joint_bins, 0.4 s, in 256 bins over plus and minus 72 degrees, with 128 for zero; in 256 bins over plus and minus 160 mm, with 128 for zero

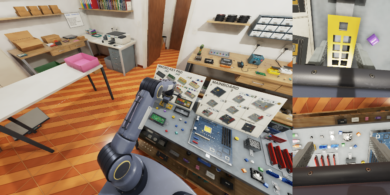R joints 18 -1 -16 91 -17 79 -32, 316 -478 268, 0 0 -100, 0 100 0, 110. L joints -12 63 -19 59 -4 61 94, 628 174 21, 0 0 -100, -100 1 0, 53. Torso joints 540. Base. Camera 43 40 695, 60 35 -71, 50 -86 0

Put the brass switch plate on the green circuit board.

128 128 128 128 128 128 128 255 123 116 127 138 127 132 129 100 128 128 128 128
